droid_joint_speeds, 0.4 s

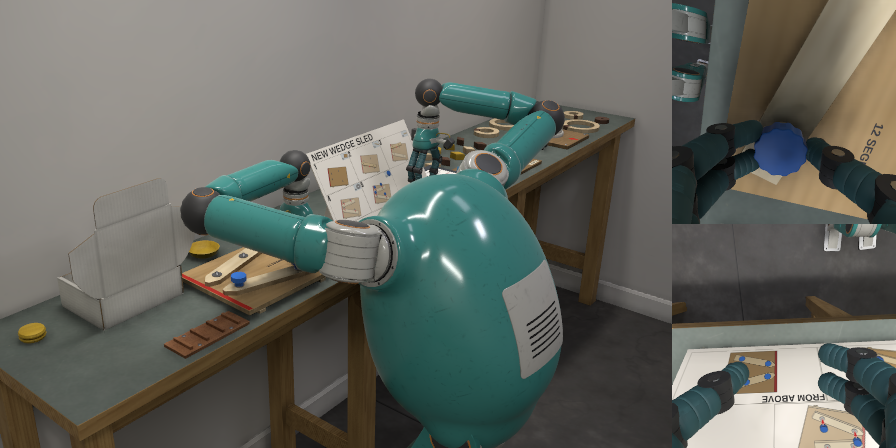R joints 137 119 -99 127 111 -99 -54, 318 -398 168, 0 0 -100, 0 100 0, 49, tips 0 -34 146, 12 32 147, -12 32 147. L joints 106 41 -71 108 -86 92 100, 407 11 61, -1 1 -100, 98 18 -1, 28, tips 0 22 145, 12 -23 147, -12 -23 147. Torso joints 435. Base. Camera -727 1209 865, 59 -70 -40, -76 -64 0

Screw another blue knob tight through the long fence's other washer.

[0.00, 0.00, 0.00, 0.00, 0.00, 0.00, 0.00, 0.61, 0.000, 0.000, 0.000, 0.000, 0.000, 0.000, 0.000, 0.000, 0.000, -0.03, -0.02, 0.04, 0.00, -0.03, 0.03, -2.21, 0.89, 0.000, 0.005, 0.001, 0.000, -0.006, 0.003, 0.000, -0.006, 0.003, 0.000, 0.000, 0.000, 0.000]
